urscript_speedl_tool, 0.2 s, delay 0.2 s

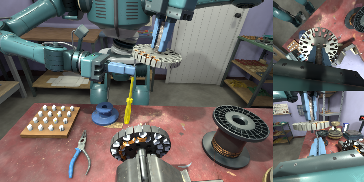R -7 179 391, 99 9 -8, -7 -17 -98, 3. L 65 112 409, -13 99 1, 63 9 -77, 17. Base. Camera 432, 2 53 85, 100 -4 0

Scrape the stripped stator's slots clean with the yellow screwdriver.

speedl(in_tool([-0.049, -0.014, -0.004, 0.00, 0.00, 0.00]), a=5) # right
rq_move(254) # right
speedl(in_tool([0.000, 0.000, 0.000, 0.00, 0.00, 0.00]), a=5) # left
rq_move(255) # left
set_base([0.000, 0.000, 0.00])
